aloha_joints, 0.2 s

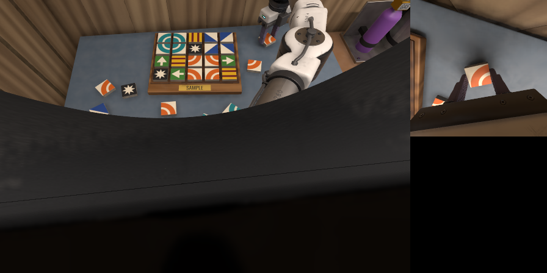R joints 45 88 -96 37 -87 85 -36, 871 -318 24, 1 -1 -100, 46 -89 1, 49. Torso joints 631. Base. Head -6 66. Camera 229 -6 578, 40 -4 -91, -10 -99 0
[0.789, 1.540, -1.671, 0.647, -1.515, 1.476, -0.625, 0.45, 0.631, 0.000, 0.000, 0.000, -0.104, 1.153]

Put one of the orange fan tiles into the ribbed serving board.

[0.794, 1.577, -1.660, 0.658, -1.503, 1.511, -0.620, 0.36, 0.631, 0.000, 0.000, 0.000, -0.102, 1.152]
